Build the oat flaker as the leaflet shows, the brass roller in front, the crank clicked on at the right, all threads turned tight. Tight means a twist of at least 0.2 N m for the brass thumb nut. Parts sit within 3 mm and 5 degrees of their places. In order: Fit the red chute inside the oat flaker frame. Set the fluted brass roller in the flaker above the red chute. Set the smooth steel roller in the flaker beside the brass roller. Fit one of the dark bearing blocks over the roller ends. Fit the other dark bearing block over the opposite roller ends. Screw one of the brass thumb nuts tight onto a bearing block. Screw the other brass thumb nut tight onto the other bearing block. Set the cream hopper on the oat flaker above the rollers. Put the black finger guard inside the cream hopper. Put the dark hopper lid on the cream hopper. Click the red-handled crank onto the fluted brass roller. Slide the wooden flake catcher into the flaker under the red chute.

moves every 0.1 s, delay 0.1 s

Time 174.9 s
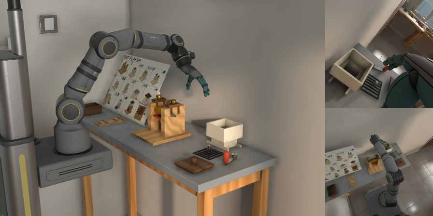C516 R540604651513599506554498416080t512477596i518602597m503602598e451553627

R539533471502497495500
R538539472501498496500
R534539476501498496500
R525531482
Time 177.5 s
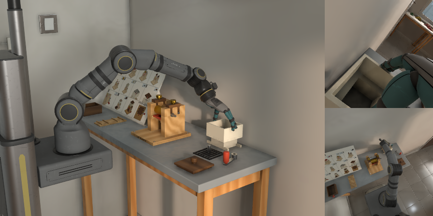C516 R562632637520597510558496418080t512483601i518595602m503594604e465565625

Rt500526506i499483505m500493501
hold
hold
Ri499482505m500492501
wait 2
R501494500
R500485500
R500470500
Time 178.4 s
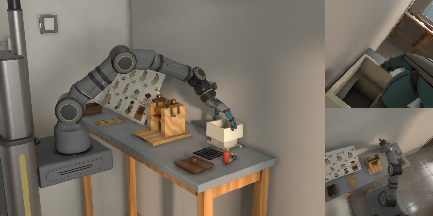C516 R562631638520597510558496418080t512485601i518594602m503594603e465564625

R500460500
R500454500
R499452500
R494452503
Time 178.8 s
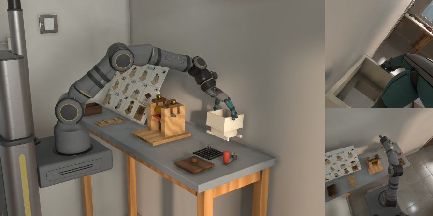C516 R562617638520597510558496418080t512485601i518594602m503594603e462561625

R488453507
R478453514500500501500
R470453519500500502500
R464454522500500503500
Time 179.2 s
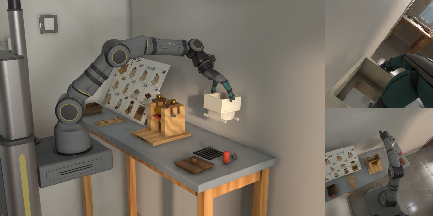C516 R556599641520598510558497418080t512485601i518594602m503594603e456556626

R462458523500500503500e481486502
R461467524500500503500
R461476524500500503500
R461487524500500503500
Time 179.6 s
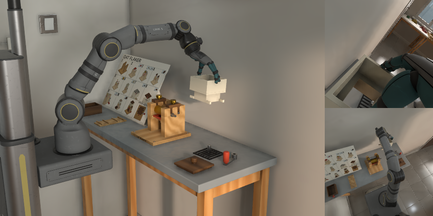C516 R542585650517598510558498419080t512485601i518594602m503594603e448551627

R461494524499500504500
R461498524
R461500524500500503500
R461502524500500503500
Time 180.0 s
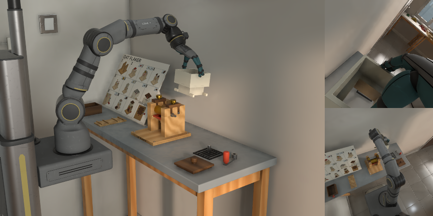C516 R527583659513599509558500419080t512485601i518594602m503594603e440548627

R462504524500500504500
R464510523
R467515520500500503500
R475512514t501523505m501492501
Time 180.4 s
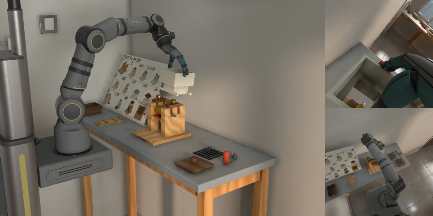C516 R513586667510599509558502419080t512485601i518594602m503594603e435546628

R484505509500500502500
R492501505
hold
hold
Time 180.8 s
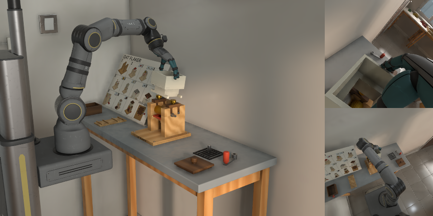C516 R507588671508599509558503419080t512485601i518594602m503593603e433545628

hold
R501502499500501499500
R501505499501501498500
R501509500
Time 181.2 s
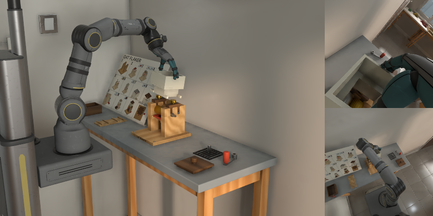C516 R507589671509599509558502418080t512485601i518594602m503593603e433545628

R500511500
R500512500
R500511499
R500508498
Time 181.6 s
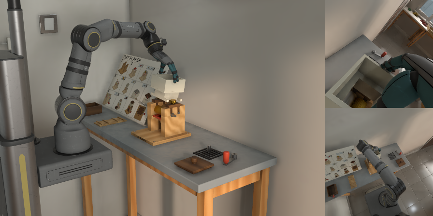C516 R507593671510599510557502418080t512485601i518594602m503593603e433545628

R500504497
R500502498
R500502498500500499500
R499503499
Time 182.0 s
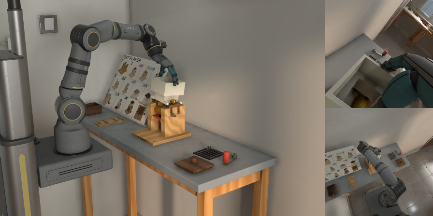C516 R507595670510599510557503418080t512485601i518594602m503593603e432545627

R499503499499500498500
R499502500
R500501500
hold
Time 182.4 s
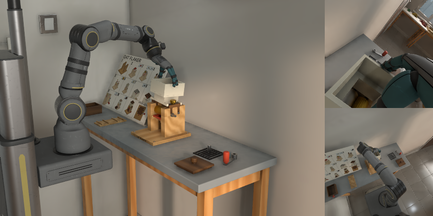C516 R506596670512599509557501418080t513485601i518594602m503593603e431545627

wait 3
R501500499
hold
hold
R501500499
hold
Rt500522506
hold
R500500499500500499500
R500501499500500498500
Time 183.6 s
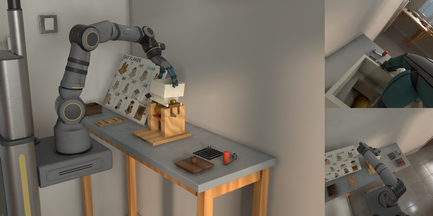C516 R507596670512599509558501418080t512483600i518593602m503593603e431545627

R499501499500500497500
R498502499500500496500
R496503499500500495500
R496504500500500494500i500485504m500494501
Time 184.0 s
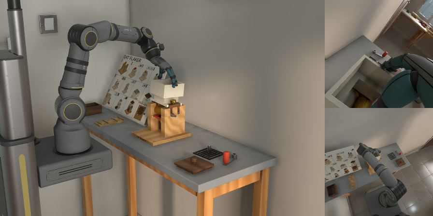C516 R506597670516598510558499418080t512483600i518593602m503593603e429544627

R496503500500500495500
R498502500500500496500
R499501500
hold
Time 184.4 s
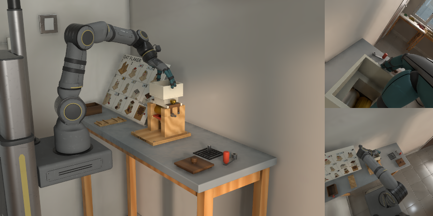C516 R505598670522597510557495418080t512483600i518593602m503593603e427544626

R500501500
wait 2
Rt500511504i499492503m500496501
R501502500t499500500i500499500m500499500
Rt500499499i500501499m500501499
R501501500t500499499i500501499m500502499
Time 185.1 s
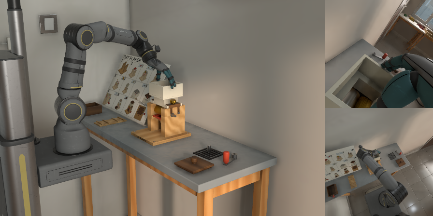C516 R504598670522597510557495418080t513481600i518595601m503594603e427544626

Rt500499499i500502499m500503499
Rt500498498i500503498m500503498
Rt500494496i500506496m500506496
Rt499496497i500504497m500504497
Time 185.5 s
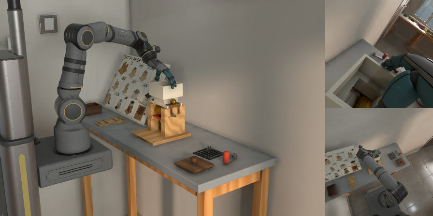C516 R504598670522597510557495418080t513479598i518598599m503598600e427544626

Rt500499498
Rt500501501
Rt500501501
Ri500499500
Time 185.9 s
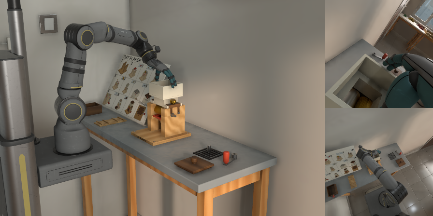C516 R504598670522597510557495418080t513478597i518601597m503601599e427544626

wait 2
R498490498
R496483498
R497484498
R499492499
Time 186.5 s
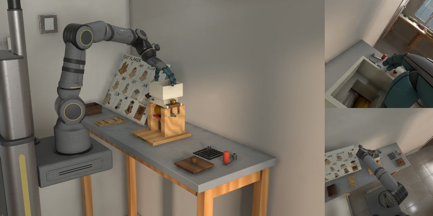C516 R503595670523597510557495418080t512478597i518600597m503601599e425543625

hold
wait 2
Rt500501500i500500501
Rt500503502i500497503m500498501
Rt502506504i501493505m501495503
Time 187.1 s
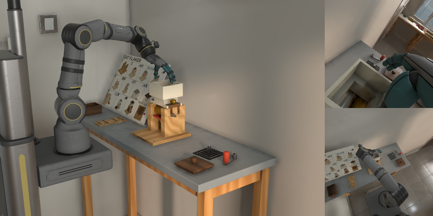C516 R503593670522597510557495418080t512479597i518600598m503601599e425543625

Rt500509505i502491505m502491505
Rt502508504i502492504m502491505
Rt499506503
hold
